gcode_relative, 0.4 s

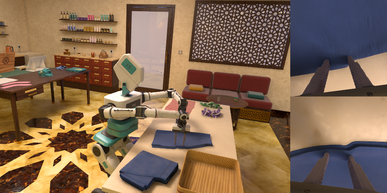R 572 30 32, -7 16 -99, -92 -40 0, 51. L 483 237 35, 0 0 -100, -92 -39 0, 50. Base. Camera 1102 -1353 857, -51 81 -30, 84 54 5

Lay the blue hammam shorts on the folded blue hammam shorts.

T1 G91 G1 X0.4 Y-0.1 Z-8.2 A0.0 B0.0 C0.0 S48.0
T2 G91 G1 X-0.3 Y-0.4 Z-12.6 A0.1 B0.0 C0.4 S49.6
